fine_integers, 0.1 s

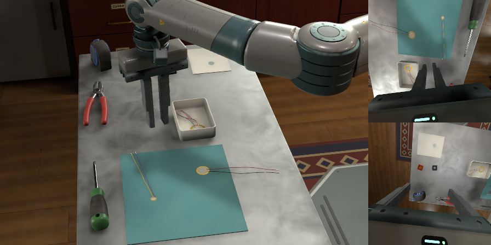R 733 -103 179, 0 0 -100, 0 100 0, 128. L 725 222 73, -1 -1 -100, 97 25 -1, 20. Camera 790 1270 813, -9 -81 -58, -99 13 -3
73291,-10335,17864,-8,-31400,34,12800,72480,22178,7336,-19183,-24831,150,1958

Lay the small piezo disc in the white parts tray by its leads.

73291,-10334,17891,-10,-31414,22,12800,76128,27142,6982,-19480,-24630,-4,1958
